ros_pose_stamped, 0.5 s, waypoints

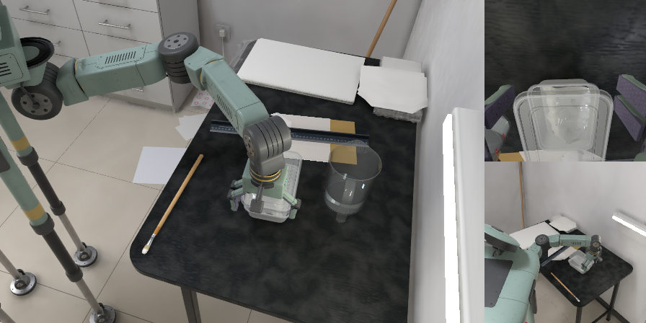R 595 -477 77, 7 8 -99, -74 68 0, 117. Camera 296 -943 828, 31 60 -73, 89 -46 1
pose: {position: {x: 0.5946, y: -0.4766, z: 0.0765}, orientation: {x: -0.401, y: 0.914, z: 0.021, w: 0.047}}
gripper: {position: 0.1165}

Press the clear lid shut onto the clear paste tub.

pose: {position: {x: 0.6135, y: -0.4553, z: 0.0767}, orientation: {x: -0.402, y: 0.914, z: 0.020, w: 0.047}}
gripper: {position: 0.1089}
